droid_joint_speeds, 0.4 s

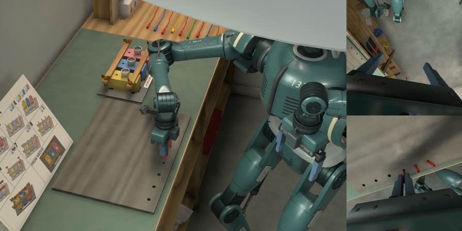R joints 69 43 -73 109 -103 96 121, 431 -172 70, 0 1 -100, -86 -51 0, 6. L joints -10 129 39 116 -44 92 -136, 323 263 345, 0 0 -100, 0 100 0, 110. Torso joints 401. Base. Camera 1153 849 1336, -44 -60 -66, -82 57 4

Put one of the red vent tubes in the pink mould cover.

[0.15, 0.49, 0.26, 0.29, 0.35, 0.22, -0.15, 0.97, 0.00, 0.00, 0.00, 0.00, 0.00, 0.00, 0.00, 0.00, 0.000, 0.000, 0.000, 0.000]
